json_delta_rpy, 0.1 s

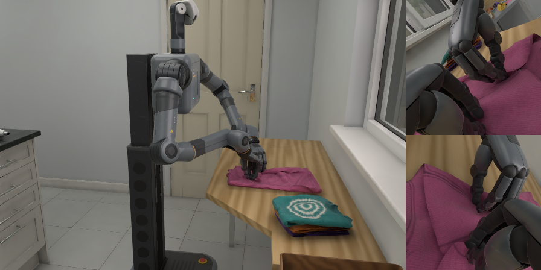R 372 -34 23, -3 -4 -100, 58 81 -5, 0, tips 17 50 119, 24 58 124, 6 57 124, -13 52 121. L 412 61 22, 12 -33 -94, -32 88 -35, 4, tips 17 -37 123, 24 -57 125, 6 -57 125, -14 -58 121. Base. Camera 377 -1522 614, -14 96 -26, 99 14 0

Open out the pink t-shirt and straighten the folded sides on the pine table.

{"right": {"position": {"x": 0.6, "y": -0.6, "z": 2.3}}, "left": {"grip": 0.08}}
